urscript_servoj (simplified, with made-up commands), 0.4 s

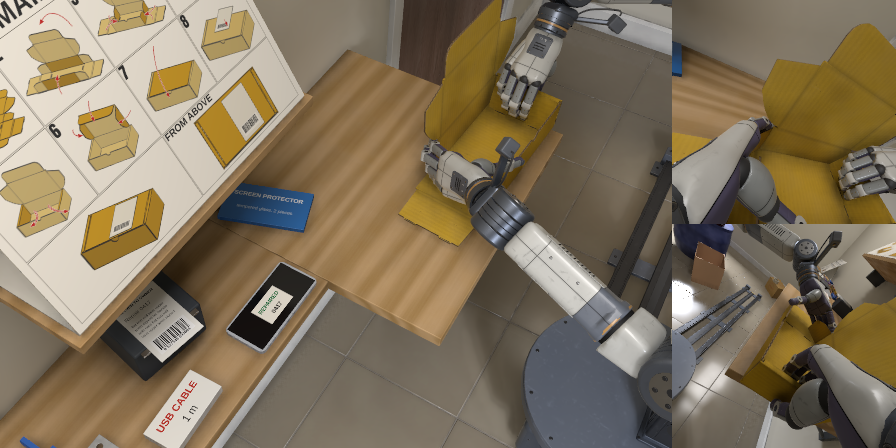R joints 21 42 -39 111 76 -68 -48, 411 -111 846, 0 9 -100, 5 99 9, 24, tips 15 31 124, 21 70 126, 4 69 126, -13 68 122, -28 63 109. L joints -13 19 -10 116 58 -44 34, 436 71 873, 4 -91 -41, -99 -9 11, 96, tips 21 30 113, 21 -123 113, 4 -122 116, -12 -120 114, -28 -116 93. Torso joints 737. Base. Camera 177 942 1809, 32 -52 -79, -85 -52 0
right: servoj([0.3647, 0.7285, -0.6807, 1.9387, 1.3256, -1.1885, -0.8325])
right: rq_move(192)
right: set_thumb([0.015, 0.031, 0.124])
right: set_index([0.021, 0.070, 0.126])
right: set_middle([0.004, 0.069, 0.126])
right: set_ring([-0.013, 0.068, 0.122])
right: set_little([-0.028, 0.063, 0.109])
left: servoj([-0.2246, 0.3380, -0.1751, 2.0271, 1.0142, -0.7596, 0.6014])
left: rq_move(0)
left: set_thumb([0.021, 0.030, 0.113])
left: set_index([0.021, -0.123, 0.113])
left: set_middle([0.004, -0.122, 0.116])
left: set_ring([-0.012, -0.120, 0.114])
left: set_little([-0.028, -0.116, 0.093])
set_torso([0.737])
set_base([0.000, 0.000, 0.0000])

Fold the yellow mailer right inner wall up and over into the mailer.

right: servoj([0.2912, 0.7570, -0.6041, 1.9090, 1.4780, -1.1163, -0.9741])
right: rq_move(255)
right: set_thumb([0.019, 0.065, 0.109])
right: set_index([0.020, 0.050, 0.120])
right: set_middle([0.004, 0.057, 0.121])
right: set_ring([-0.012, 0.061, 0.120])
left: servoj([-0.2244, 0.3390, -0.1775, 2.0187, 1.0225, -0.7505, 0.5856])
left: set_thumb([0.015, 0.029, 0.113])
left: set_index([0.021, -0.121, 0.114])
left: set_middle([0.004, -0.122, 0.115])
left: set_ring([-0.012, -0.119, 0.114])
left: set_little([-0.028, -0.116, 0.094])
